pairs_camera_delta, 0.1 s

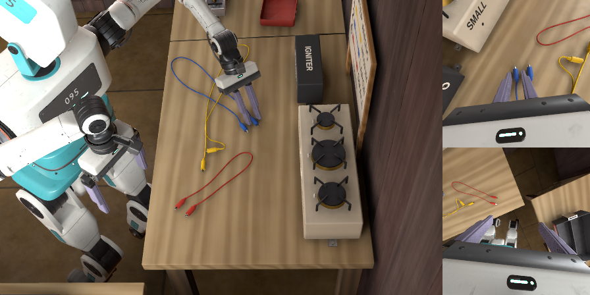R -228 87 1346, 10 59 81, -56 70 -44, 128. L 99 -93 1811, 34 83 43, -85 47 -24, 26. Base. Camera 1430, -10 -59 -80

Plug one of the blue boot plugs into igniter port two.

L: position x=+0 y=+0 z=+0 grip=-26 | base forward=+0 left=+0 turn_left=+0.0
